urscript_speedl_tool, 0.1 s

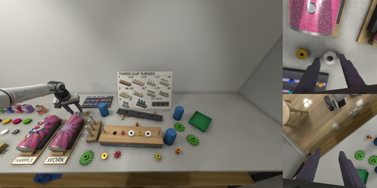R 378 244 50, 0 100 0, -68 0 73, 45. L -487 541 479, -8 98 18, -93 0 -37, 49. Base. Head 10 38. Camera 572, 0 61 79, 100 0 0

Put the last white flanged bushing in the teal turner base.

speedl(in_tool([0.000, 0.000, 0.000, 0.00, 0.00, 0.00]), a=5) # right
rq_move(165) # right
speedl(in_tool([0.003, -0.007, 0.001, 0.00, 0.00, 0.00]), a=5) # left
rq_move(238) # left
set_base([0.000, 0.000, 0.00])
set_head([0.00, 0.00])
